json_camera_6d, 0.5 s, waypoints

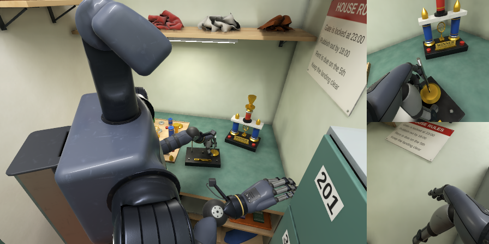R 300 232 607, 82 32 48, 51 -79 -35, 96, tips 15 -12 123, 21 106 124, 4 106 125, -13 107 122, -28 104 102. L 179 164 1098, 42 83 36, -38 52 -76, 45, tips 14 -5 118, 15 -85 119, 6 -44 74, -10 -40 66, -22 -39 59. Base. Camera 1602, -1 -83 -55
{"right": {"position": [0.300, 0.232, 0.607], "rotation": [-0.263, -0.531, 0.806, 0.507, -0.786, -0.352], "gripper": 0.096, "thumb": [0.015, -0.012, 0.123], "index": [0.021, 0.106, 0.124], "middle": [0.004, 0.106, 0.125], "ring": [-0.013, 0.107, 0.122], "little": [-0.028, 0.104, 0.102]}, "left": {"position": [0.179, 0.164, 1.098], "rotation": [0.825, -0.180, -0.536, -0.382, 0.523, -0.762], "gripper": 0.045, "thumb": [0.014, -0.005, 0.118], "index": [0.015, -0.085, 0.119], "middle": [0.006, -0.044, 0.074], "ring": [-0.010, -0.040, 0.066], "little": [-0.022, -0.039, 0.059]}, "base": [0.000, 0.000, 0.000]}

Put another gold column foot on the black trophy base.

{"right": {"position": [0.300, 0.232, 0.608], "rotation": [-0.264, -0.531, 0.805, 0.509, -0.786, -0.351], "gripper": 0.096, "thumb": [0.015, -0.012, 0.123], "index": [0.021, 0.106, 0.124], "middle": [0.004, 0.106, 0.125], "ring": [-0.013, 0.107, 0.122], "little": [-0.028, 0.104, 0.102]}, "left": {"position": [0.149, 0.070, 1.088], "rotation": [0.825, -0.183, -0.535, -0.384, 0.514, -0.767], "gripper": 0.042, "thumb": [0.015, -0.007, 0.118], "index": [0.016, -0.085, 0.118], "middle": [0.006, -0.044, 0.074], "ring": [-0.010, -0.040, 0.066], "little": [-0.021, -0.040, 0.059]}, "base": [0.000, 0.000, 0.000]}
